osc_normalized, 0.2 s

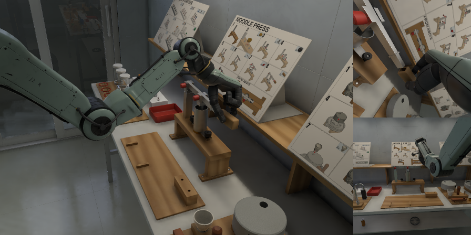R 757 60 267, 3 -47 -88, 99 13 -3, 10, tips 20 35 148, 21 74 150, 8 54 76, -13 52 67. Camera 280 -692 746, 32 81 -49, 94 -35 2

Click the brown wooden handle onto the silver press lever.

[0.001, -0.003, 0.004, 0.002, 0.001, -0.013, 1.00, 0.000, 0.000, 0.000, 0.000, 0.000, 0.000, 0.000, 0.000, 0.000, 0.000, 0.000, 0.000]
